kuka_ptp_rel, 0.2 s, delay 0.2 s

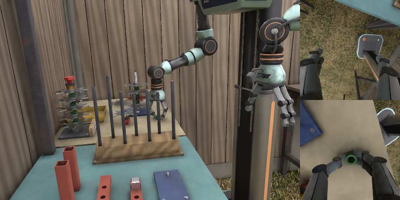R joints -15 0 90 0 -75 -141, 314 -236 18, 0 0 -100, -78 63 0, 16, tips 0 -16 144, 12 16 146, -12 18 146. L joints -53 69 131 39 -62 134, 203 363 188, 0 0 -100, 0 -100 0, 126, tips 0 75 145, 12 -74 147, -12 -74 147. Torso joints 932. Base. Camera 755 866 422, -33 -91 -25, -93 36 -5

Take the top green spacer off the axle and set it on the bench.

R: PTP_REL {A1 -0.34, A2 0.06, A3 1.03, A4 0.06, A5 -0.68, A6 0.00}
R: GRIP(24.0)
R: SET_thumb({thumb_x 0.0, thumb_y -3.1, thumb_z 0.5})
R: SET_index({index_x 0.0, index_y 2.9, index_z 0.1})
R: SET_middle({middle_x 0.0, middle_y 2.9, middle_z 0.2})
